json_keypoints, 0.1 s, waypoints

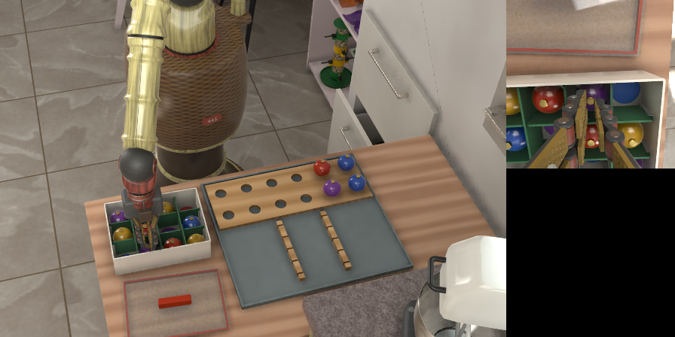R 594 -347 71, 0 0 -100, -19 -98 0, 10. Base. Camera 1717 -641 1557, -61 32 -73, 43 90 3
{"arm": {"points": [593.8, -347.2, 191.4, 596.6, -332.5, 71.4, 590.8, -361.7, 71.4]}, "base": [0.0, 0.0, 0.000]}

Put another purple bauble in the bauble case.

{"arm": {"points": [592.1, -346.7, 191.4, 594.6, -332.9, 71.5, 589.2, -359.5, 71.4]}, "base": [0.8, -0.5, 0.000]}
